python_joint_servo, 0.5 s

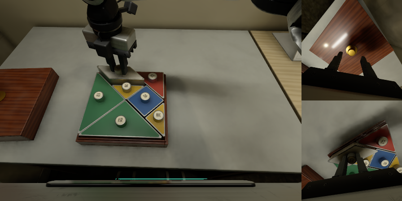R joints 100 -3 -99 79 101 -83 101, 409 94 956, 1 0 -100, -34 -94 0, 27. L joints 117 93 -111 109 91 -96 -39, 338 456 970, 0 0 -100, 83 56 0, 56. Torso joints 399. Base. Head 0 58. Camera 109 0 1257, 53 0 -85, 0 -100 0
right.servo_j([1.737, -0.058, -1.728, 1.381, 1.758, -1.441, 1.762])
right.gripper.move(0.027)
left.servo_j([2.042, 1.617, -1.936, 1.908, 1.586, -1.672, -0.681])
left.gripper.move(0.056)
torso.move(0.399)
base.move(0.000, 0.000, 0.000)
head.move(0.000, 1.013)

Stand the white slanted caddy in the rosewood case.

right.servo_j([1.715, -0.074, -1.774, 1.367, 1.748, -1.392, 1.758])
right.gripper.move(0.000)
